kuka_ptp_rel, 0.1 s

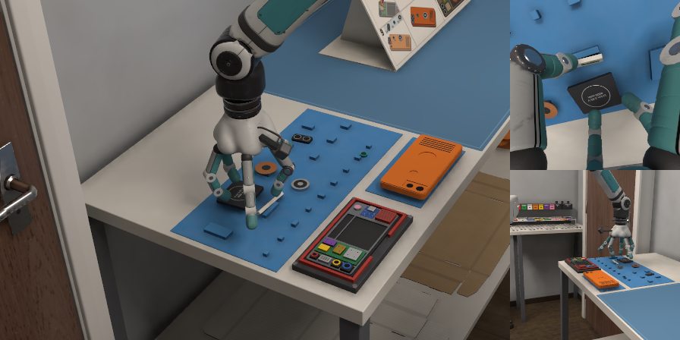R joints -25 63 73 -1 45 -2, 640 275 44, -1 -1 -100, 88 47 -1, 69, tips 0 -43 146, 109 -35 133, 25 34 145, -25 34 146, -112 -37 130. Torso joints 818. Base. Camera -211 1068 874, 60 -57 -57, -72 -69 -6

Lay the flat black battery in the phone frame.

PTP_REL {A1 0.49, A2 1.80, A3 -3.38, A4 0.36, A5 1.91, A6 2.96}
GRIP(69.4)
